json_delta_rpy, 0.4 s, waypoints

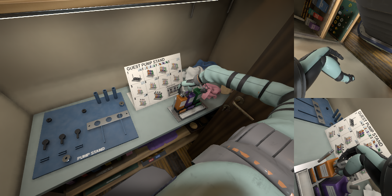R 381 -497 982, -1 -1 -100, 91 41 -1, 27, tips 12 19 104, 20 59 105, 5 59 105. L 24 326 612, -48 23 -85, -86 5 50, 39, tips 13 -4 104, 12 -75 105, 6 -36 62. Base. Head -31 46. Camera 74 -44 1484, 57 -36 -74, -52 -85 1

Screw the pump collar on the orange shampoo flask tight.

{"right": {"position": {"x": -0.9, "y": 3.0, "z": -1.2}, "rotation": {"roll": 0.2, "pitch": -0.3, "yaw": -45.4}, "grip": 0.15, "thumb": {"thumb_x": 2.3, "thumb_y": 16.6, "thumb_z": -4.1}, "index": {"index_x": -1.0, "index_y": -7.1, "index_z": -1.7}, "middle": {"middle_x": -0.3, "middle_y": -9.2, "middle_z": -2.9}}, "left": {"position": {"x": 0.1, "y": -0.1, "z": 0.1}, "grip": 0.49, "index": {"index_x": 0.0, "index_y": -0.1, "index_z": 0.0}, "middle": {"middle_x": 0.0, "middle_y": 0.0, "middle_z": 0.1}}, "base": {"forward": -0.1, "left": 0.0, "turn_left": 0.0}}
